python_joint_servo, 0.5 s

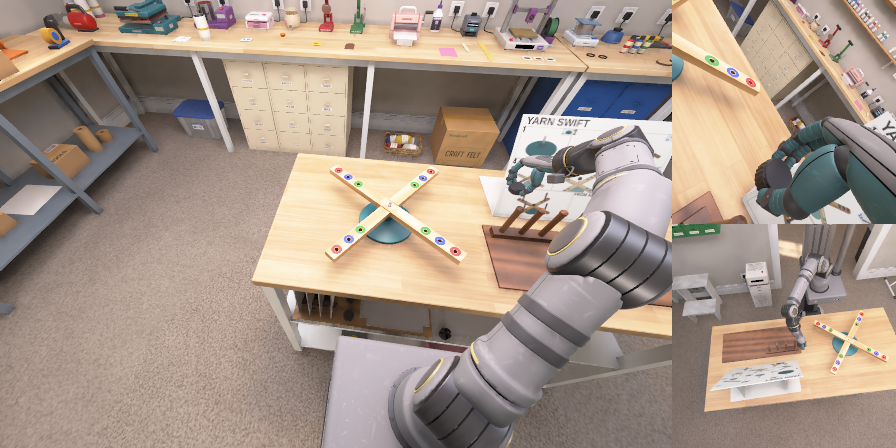R joints 40 37 9 64 28 59 -64, 565 -230 173, 0 0 -100, 94 35 0, 29, tips 13 17 104, 20 59 106, 5 59 105. Torso joints 518. Base. Head 8 52. Camera 14 168 643, 61 9 -79, 14 -99 0
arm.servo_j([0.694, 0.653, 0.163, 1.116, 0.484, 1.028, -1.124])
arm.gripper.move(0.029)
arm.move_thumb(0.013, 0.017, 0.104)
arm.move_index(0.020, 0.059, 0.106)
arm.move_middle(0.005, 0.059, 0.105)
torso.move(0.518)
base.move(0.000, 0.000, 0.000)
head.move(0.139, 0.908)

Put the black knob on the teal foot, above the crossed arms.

arm.servo_j([0.620, 0.719, 0.277, 1.020, 0.451, 1.225, -1.348])
arm.gripper.move(0.014)
arm.move_thumb(0.015, 0.031, 0.101)
arm.move_index(0.019, 0.052, 0.104)
arm.move_middle(0.005, 0.053, 0.103)
